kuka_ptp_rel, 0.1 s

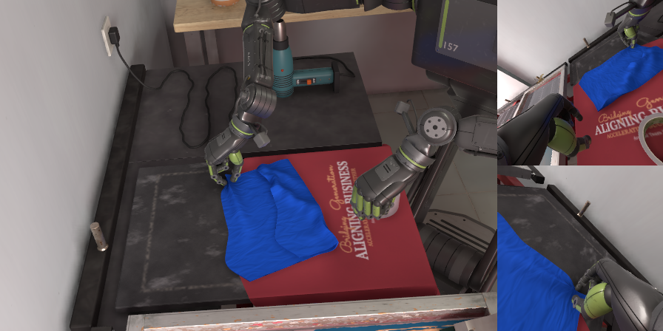R joints 79 58 -101 97 45 -67 90, 528 -350 15, -5 3 -100, 82 -57 -5, 0, tips 15 35 123, 17 57 124, 7 44 65, -10 41 58, -21 40 53. L joints 88 33 -95 109 -123 60 -125, 485 26 119, 0 0 -100, -85 52 0, 17, tips 15 -24 125, 15 -70 125, 7 -43 74, -10 -40 66, -22 -39 59. Torso joints 397. Camera 1164 428 946, -50 -55 -66, -68 72 -8

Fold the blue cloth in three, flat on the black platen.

R: PTP_REL {A1 -0.01, A2 -0.04, A3 0.00, A4 -0.08, A5 0.03, A6 0.02, A7 -0.03}
R: GRIP(0.0)
R: SET_thumb({thumb_x -0.1, thumb_y 1.0, thumb_z -0.7})
R: SET_index({index_x 0.0, index_y -1.2, index_z -0.8})
R: SET_ring({ring_x -0.5, ring_y 1.0, ring_z -1.2})
L: PTP_REL {A1 -0.01, A2 -0.03, A3 0.00, A4 -0.07, A5 0.03, A6 -0.03, A7 -0.05}
L: GRIP(18.1)
